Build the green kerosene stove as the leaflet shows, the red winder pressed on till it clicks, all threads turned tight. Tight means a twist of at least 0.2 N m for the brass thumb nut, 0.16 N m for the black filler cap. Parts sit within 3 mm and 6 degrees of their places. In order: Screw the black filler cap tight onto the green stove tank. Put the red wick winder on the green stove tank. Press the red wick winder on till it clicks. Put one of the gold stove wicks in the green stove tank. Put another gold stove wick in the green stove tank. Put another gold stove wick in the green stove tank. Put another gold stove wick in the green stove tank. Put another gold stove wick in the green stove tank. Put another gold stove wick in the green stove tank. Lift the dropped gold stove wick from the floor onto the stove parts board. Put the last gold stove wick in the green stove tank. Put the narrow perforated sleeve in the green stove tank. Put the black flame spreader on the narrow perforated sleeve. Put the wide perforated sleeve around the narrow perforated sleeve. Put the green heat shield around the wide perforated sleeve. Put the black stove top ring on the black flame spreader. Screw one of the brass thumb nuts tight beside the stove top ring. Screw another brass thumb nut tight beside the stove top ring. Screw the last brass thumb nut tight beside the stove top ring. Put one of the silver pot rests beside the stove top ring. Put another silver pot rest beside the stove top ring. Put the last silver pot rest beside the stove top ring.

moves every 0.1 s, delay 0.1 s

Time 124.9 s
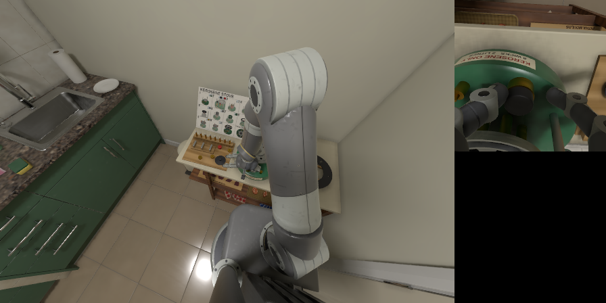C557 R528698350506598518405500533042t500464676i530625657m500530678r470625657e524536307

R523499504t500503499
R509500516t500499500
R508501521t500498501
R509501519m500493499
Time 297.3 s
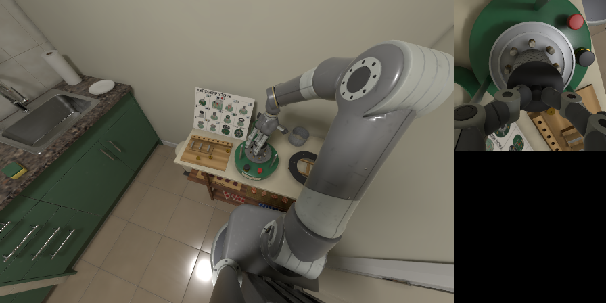C557 R549665378498600498429497430010t500490675i530596676m500523677r470595676e561533304

hold
Rt500509496m500486495
R500498500t500503499m500495499
Rt500499500m500501500
Rt500498500m500502500
Rt500497500m500503500
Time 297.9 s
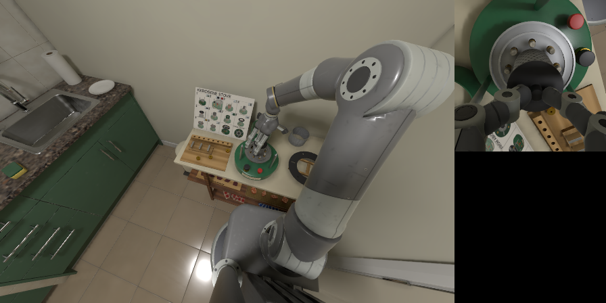C557 R549665378498600498429497430012t500489675i530596676m500524678r470595676e561533304

R500498500t500496500m500503500
R500487499t500480500i500514493m500511500r500514493
R500475500t500473500i500517491m500519500r500520489
R503474502t500470500i500519488m500525500r500520488
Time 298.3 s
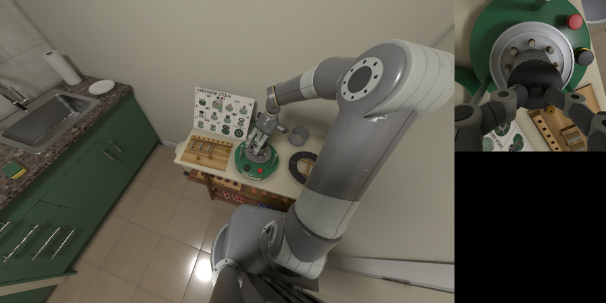C557 R549663378498600498429497430024t500482676i530599675m500529678r470598675e561532302

R510481505500501500500t500469500i500514490m500527500r500516489
R525497514500503500500t500469500i500512491m500528500r500511492
R539510521500505500500t500471500i500508493m500528500r500507494
R548518527500506500500t500471500m500526500
